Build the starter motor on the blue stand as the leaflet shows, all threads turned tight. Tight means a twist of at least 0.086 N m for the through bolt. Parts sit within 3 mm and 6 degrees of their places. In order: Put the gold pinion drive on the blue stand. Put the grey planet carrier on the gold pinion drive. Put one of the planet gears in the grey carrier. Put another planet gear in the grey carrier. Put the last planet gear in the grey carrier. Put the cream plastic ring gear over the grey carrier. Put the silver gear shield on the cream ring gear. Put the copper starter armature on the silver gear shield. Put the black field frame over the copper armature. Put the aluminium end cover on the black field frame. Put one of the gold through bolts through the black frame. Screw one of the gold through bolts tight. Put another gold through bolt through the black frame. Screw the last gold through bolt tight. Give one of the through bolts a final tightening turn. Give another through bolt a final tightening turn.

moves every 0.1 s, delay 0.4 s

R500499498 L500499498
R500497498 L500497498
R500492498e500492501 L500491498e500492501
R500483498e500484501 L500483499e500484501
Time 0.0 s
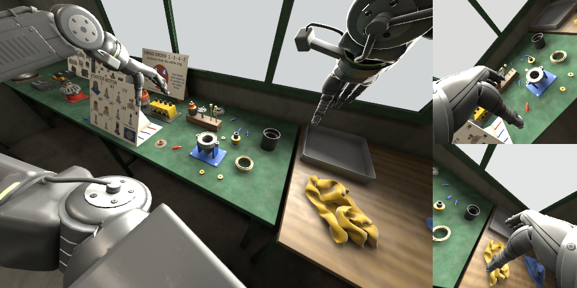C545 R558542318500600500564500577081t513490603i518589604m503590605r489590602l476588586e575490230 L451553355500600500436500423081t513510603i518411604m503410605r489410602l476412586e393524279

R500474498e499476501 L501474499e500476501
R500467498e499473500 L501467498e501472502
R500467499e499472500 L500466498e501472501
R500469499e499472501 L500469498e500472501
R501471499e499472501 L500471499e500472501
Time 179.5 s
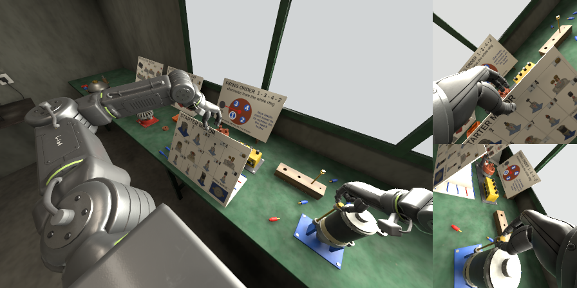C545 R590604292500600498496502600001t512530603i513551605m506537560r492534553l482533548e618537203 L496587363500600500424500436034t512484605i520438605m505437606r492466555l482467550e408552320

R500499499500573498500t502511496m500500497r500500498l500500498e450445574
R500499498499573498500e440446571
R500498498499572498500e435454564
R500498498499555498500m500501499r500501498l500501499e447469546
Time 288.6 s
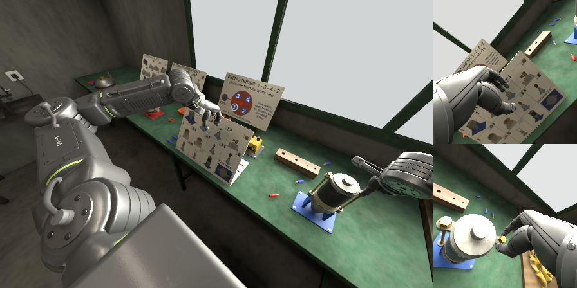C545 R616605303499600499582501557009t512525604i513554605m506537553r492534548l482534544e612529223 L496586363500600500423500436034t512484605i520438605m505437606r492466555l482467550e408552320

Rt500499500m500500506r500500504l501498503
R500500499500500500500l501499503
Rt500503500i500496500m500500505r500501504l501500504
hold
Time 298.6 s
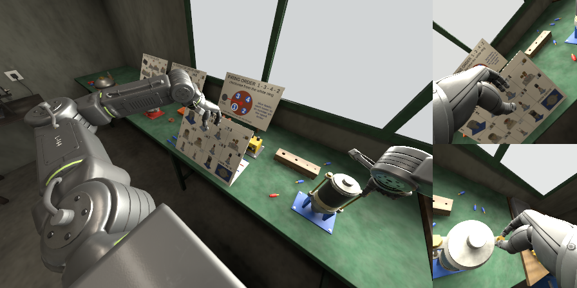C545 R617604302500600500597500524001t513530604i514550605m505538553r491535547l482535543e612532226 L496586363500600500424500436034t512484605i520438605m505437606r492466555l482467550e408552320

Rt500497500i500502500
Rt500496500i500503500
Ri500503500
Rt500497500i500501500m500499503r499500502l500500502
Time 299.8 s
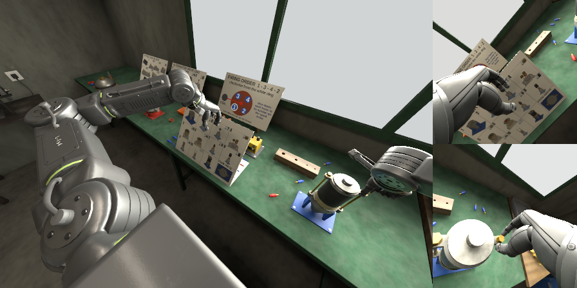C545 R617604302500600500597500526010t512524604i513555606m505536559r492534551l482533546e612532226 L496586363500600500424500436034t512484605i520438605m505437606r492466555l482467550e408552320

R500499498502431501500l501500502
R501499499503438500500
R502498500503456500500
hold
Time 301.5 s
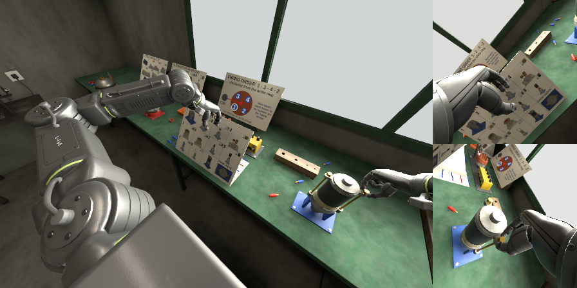C545 R617604303500600500494500600004t513527605i513551606m505536562r492534555l482533550e619541207 L496586363500600500424500436034t512484605i520438605m505437606r492466555l482467550e408552320

R500499498500504500500t502523490i504477489m500500497l500500498
R500499498500512500500i505477489m500500497r500500498l501500498
R500499498500519500500r500500498
R500499498500523500500m500500497r500500498l500500498e496484506
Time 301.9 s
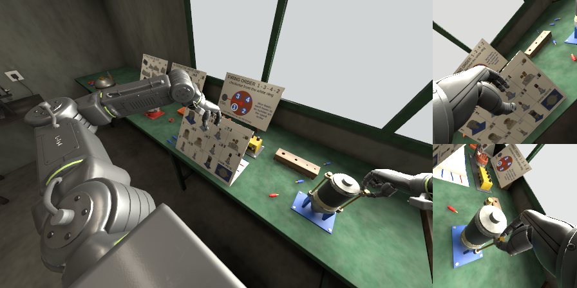C545 R617605303500600500494500600001t513529604i513549605m505536560r492534554l482533548e619541207 L496586363500600500424500436034t512484605i520438605m505437606r492466555l482467550e408552320

R500499498500524500500
R501499498500524500500m500500497r500500498l500500498e498495506
R501499498500525500500
R502499498500525500500
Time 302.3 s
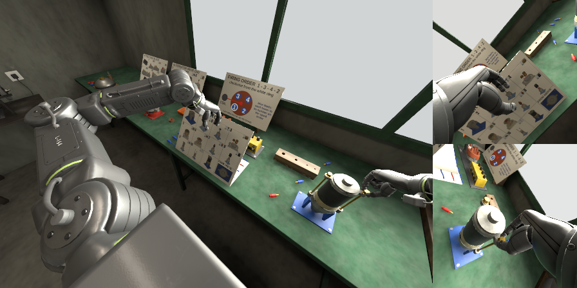C545 R617605302500600500507500600001t512530604i513549605m506536557r492534551l483533546e619540207 L496586363500600500424500436034t512484605i520438605m505437606r492466555l482467550e408552320

R502499497500526499500t507522491m500501499r500501498l500501499
R502499497500525499500
R502499497500521499500
R502499497500514500500t509522490m500501499r499501499l500501499
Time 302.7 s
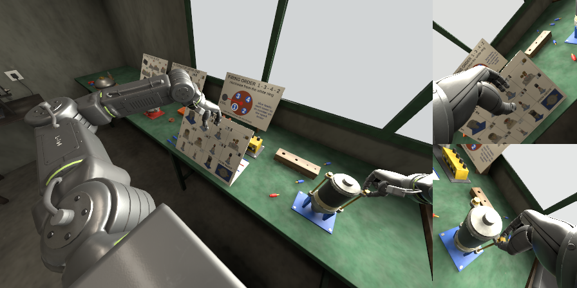C545 R617604302499600500533500594000t509530604i513549605m506537554r492533549l482533544e618537208 L496586363500600500424500436034t512484605i520438605m505437606r492466555l482467550e408552320

hold
hold
Rt510523490i504478490r500501500
hold
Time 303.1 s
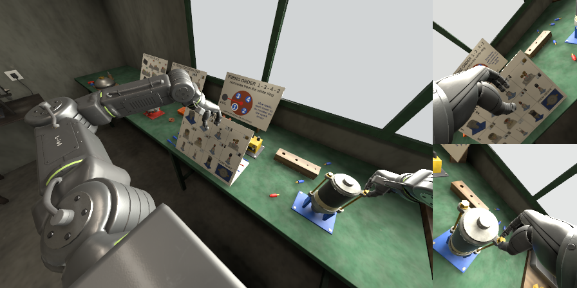C545 R617604302500600500556500583001t509529604i513548605m506538553r492534548l482534543e618536211 L496586363500600500424500436034t512484605i520438605m505437606r492466555l482467550e409552320

Rt508518493i503483493
R501499497500500500500t502506498i500494498
Rt499499500i498500500r500499500
Rt499499500i498501500
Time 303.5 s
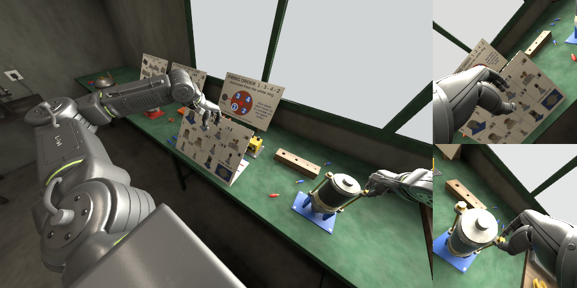C545 R617604302500600500559500581001t510529604i514548605m506538553r491535547l482535543e617536212 L496586363500600500424500436034t512484605i520438605m505437606r492466555l482467550e408552320

Rt499498500i498501500
Rt499498500i499501499
Rt499496500i499503499
Rt500497500i500503499
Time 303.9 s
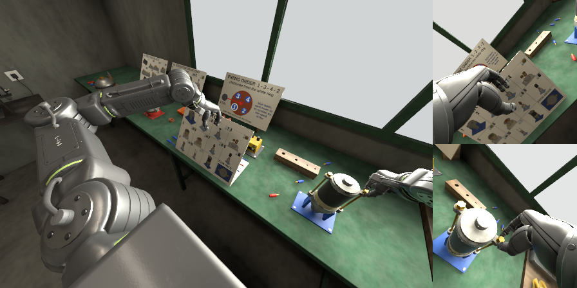C545 R617604302500600500559500581003t510528604i515550606m506538553r492535547l482535543e617536212 L496586363500600500424500436034t512484605i520438605m505437606r492466555l482467550e408552320

hold
Rt502499500m500498503r500500503l500499503
R500500498500499500500t503499500m500499503r500499503
R499500499500492500500m500500505r500499506l500498505
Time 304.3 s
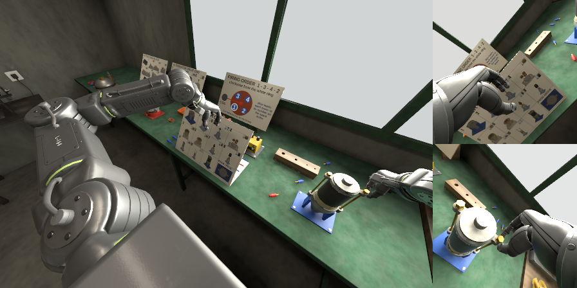C545 R618604302500600500559500581008t509525604i513553605m506538553r492535547l482535543e617536212 L496586363500600500424500436034t512484605i520438605m505437606r492466555l482467550e408552320

R498500499500485500500m500500503
R498499500500483500500t501500500m500498504l500500502
R499499499500485500500m500498504r500500502l501500501
Rl501500501
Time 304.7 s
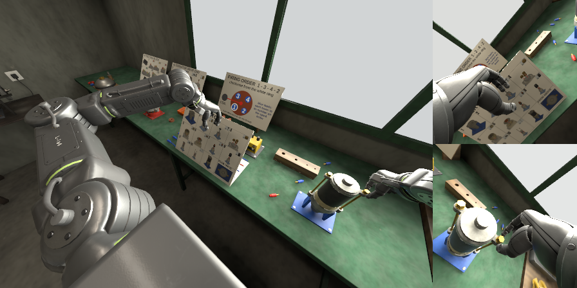C545 R618604302500600500559500581010t511523604i513555605m506537555r492534550l482534545e617536212 L496586363500600500424500436034t512484605i520438605m505437606r492466555l482467550e408552320

R500499499500495500500r500500502
Rm500501501l500500502
hold
Rl500500501
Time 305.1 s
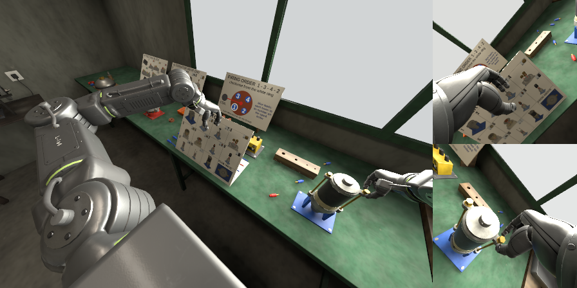C545 R617604303500600500544500590009t512523604i513555605m506535560r492533554l482533548e618537210 L496586363500600500424500436034t512484605i520438605m505437606r492466555l482467550e408552320

Rm499501501
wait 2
R499500498500498500500
R499500498501495500500
R499500498501487500500
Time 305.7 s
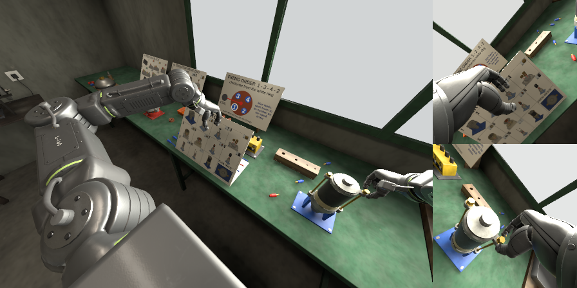C545 R617604303500600500542500591010t512523604i513555605m505536562r492534556l482533550e618537210 L496586363500600500424500436034t512484605i520438605m505437606r492466555l482467550e408552320

R500499499501480500500
R501499499500482500500
hold
hold
hold
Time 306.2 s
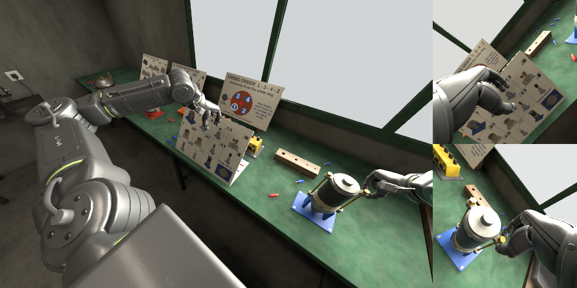C545 R617604302500600500537500593010t512523604i513555605m505537562r492533556l482533550e618538209 L496586363500600500424500436034t512484605i520438605m505437606r492466555l482467550e408552320

hold
hold
Rt501504500i500497500
hold
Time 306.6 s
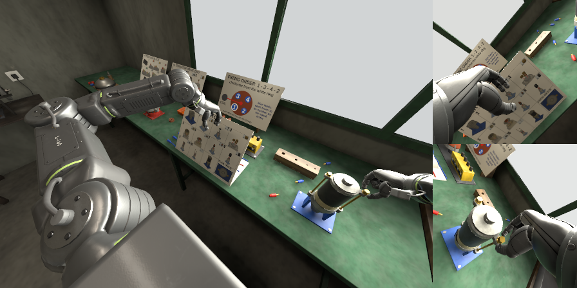C545 R617604303500600500522500598010t512523604i513555605m505537562r492533556l482533550e618538208 L496586363500600500424500436034t512484605i520438605m505437606r492466555l482467550e408552320

Ri500496500
Rt500503500i500496500
Rt500503500i500496500
Rt500503500i500501500
Ri501496499
Rt501511496i502487495m500500498r500500498l500500498
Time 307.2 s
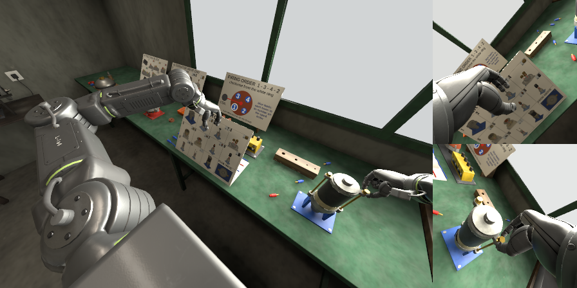C545 R617604303500600500522500598005t513527604i513552605m505537562r492533556l482533550e618538208 L496586363500600500424500436034t512484605i520438605m505437606r492466555l482467550e408552320

Rt502519492i504479491m500500497
Rt502521491i504477490r500500497l501500498
R499499498500504500500t502521491m500500497l501500498
R499499498500512500500r500500498e498494506
R500500498500519500500m500500497r500500498l500500498
R500500498500523500500r500500498l500500498
R500499498500524500500
R501499498500525500500t505520491m500500498r500500498l500501498
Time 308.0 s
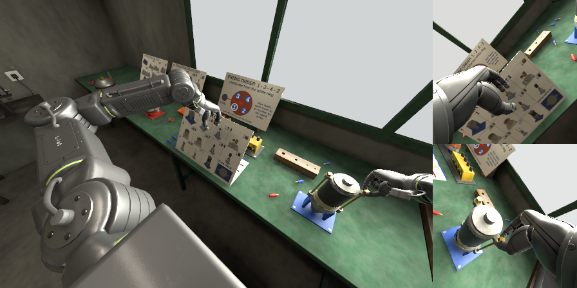C545 R617604303500600500523500597001t513530604i513549605m505537559r492533553l483533548e618538208 L496586363500600500424500436034t512484605i520438605m505437606r492466555l482467550e408552320

R501499497500525500500
R501499497501525500500
R501499497500525499500t507521491m500500498r500501498l500501499e496496515
R501499497500525499500
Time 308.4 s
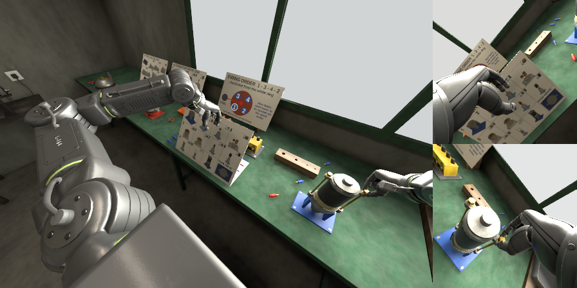C545 R617604302500600500544500590001t511530604i514549605m505537557r492533551l482533545e618537210 L496586363500600500424500436034t512484605i520438605m505437606r492466555l482467550e408552320

R501499496500521500500
R501499496500514500500t510521491m500501499r500501499l500501499
hold
Rt512521491
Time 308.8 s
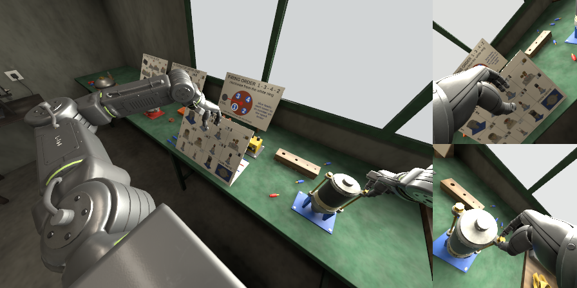C545 R617604302500600500567500575000t509530603i515549605m505537555r492533549l482534544e617536213 L496586363500600500424500436034t512484605i520438605m505437606r492466555l482467550e408552320

hold
Rt512521491r499501499
Rt509516494i501484493
Rt503506498i500494498r500501500
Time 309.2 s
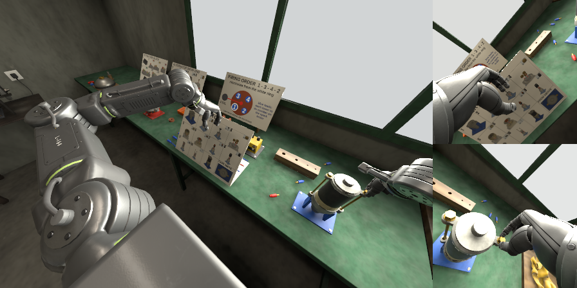C545 R617604302500600501579500561001t508530603i515549605m505538553r492535547l482535543e616536216 L496586363500600500424500436034t512484605i520438605m505437606r492466555l482467550e408552320

Rt499500500i501500500r501499501
Rt500499500i502501500
Rt500498500i501501500
Rt500497500i500501500
